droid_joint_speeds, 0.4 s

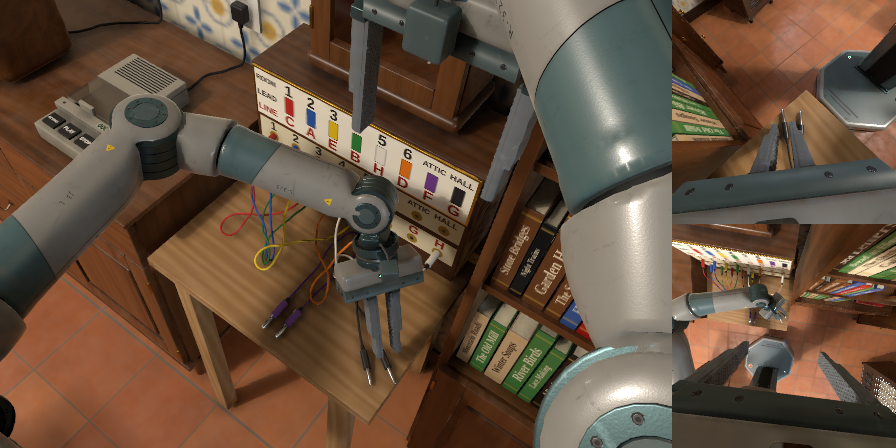R joints 143 13 -104 66 -42 110 -128, 529 -61 550, 0 0 -100, 6 -100 0, 128. L joints 90 20 -98 90 -68 66 -58, 574 -45 50, -24 -39 -89, -86 51 0, 20. Torso joints 522. Base. Camera 183 -230 917, 48 37 -79, 64 -77 3

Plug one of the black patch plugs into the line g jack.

[0.00, 0.00, 0.00, 0.00, 0.00, 0.00, 0.00, 0.00, -0.06, -0.01, -0.06, -0.03, -0.04, -0.08, -0.03, 0.85, 0.000, 0.000, 0.000, 0.000]
